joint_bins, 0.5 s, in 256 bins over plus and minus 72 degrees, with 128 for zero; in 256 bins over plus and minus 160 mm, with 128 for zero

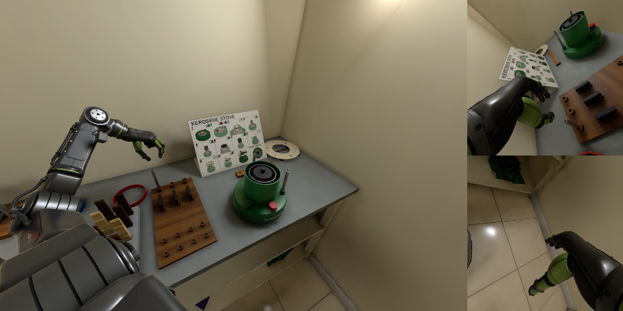R joints -24 13 -1 74 1 -19 0, 224 -325 511, -10 -20 -97, 99 7 -12, 96, tips 15 -12 123, 21 106 124, 4 106 125, -13 107 122, -28 104 102. L joints -12 72 49 72 98 -93 -55, 347 622 1063, 12 -5 -99, -86 49 -13, 31, tips 14 -24 125, 24 -70 125, 6 -70 125, -10 -40 66, -21 -39 60. Torso joints 451. Base. Head 34 35. Camera 92 52 1437, 68 46 -57, 56 -83 0

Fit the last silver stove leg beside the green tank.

128 128 128 128 128 128 128 255 128 128 128 128 128 128 128 128 128 128 128 128 128 128 128 124 124 131 130 120 124 125 82 128 128 128 128 128 128 128 128 128 128 128 128 128 128 128 128 128 128 128 128 128
